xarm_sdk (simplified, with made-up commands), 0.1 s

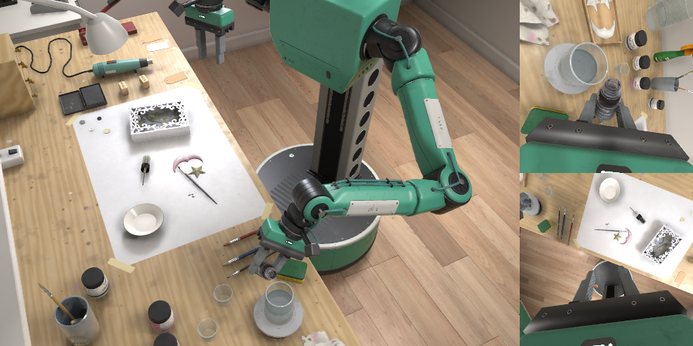R 494 -46 1193, 12 9 -99, 13 -99 -7, 44. L 741 339 922, 61 -14 -78, 54 -64 54, 35. Camera 1183 724 1915, -50 -44 -75, -67 75 0
right.set_servo_cartesian([494.3, -46.2, 1193.1, -175.9, -7.2, 7.1])
right.set_gripper_position(341)
left.set_servo_cartesian([741.0, 338.5, 922.4, 145.4, -18.6, 52.5])
left.set_gripper_position(268)

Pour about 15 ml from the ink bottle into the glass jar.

right.set_servo_cartesian([495.4, -28.2, 1172.6, -173.9, -11.8, 11.4])
left.set_servo_cartesian([743.1, 343.3, 929.2, 142.0, -9.7, 53.3])
left.set_gripper_position(250)
